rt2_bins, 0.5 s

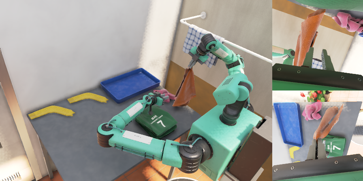R 465 -249 404, 33 2 -95, -94 -14 -33, 3. L 516 -119 174, -4 -97 -23, 99 0 -13, 22. Base. Camera -153 866 1100, 55 -57 -61, -67 -74 9

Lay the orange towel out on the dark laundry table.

0 128 128 128 128 128 128 255 123 83 116 134 104 114 204 128 128 128
